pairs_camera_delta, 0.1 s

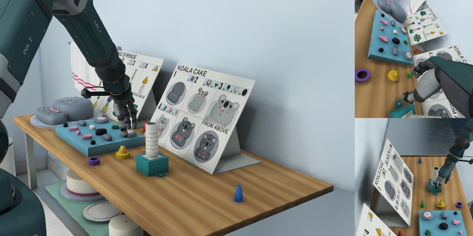R -151 32 1288, 13 95 28, 12 -30 95, 56, tips 15 11 124, 21 82 126, 4 82 125. Base. Camera 1285, 1 -96 -27

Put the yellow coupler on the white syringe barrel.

position x=-16 y=+15 z=+31 rotation rx=+0.0 ry=+3.5 rz=+6.9 grip=+1 thumb thumb_x=+0 thumb_y=+0 thumb_z=+0 index index_x=+0 index_y=+0 index_z=+0 middle middle_x=+0 middle_y=+1 middle_z=+0 | base forward=+0 left=+0 turn_left=+0.0
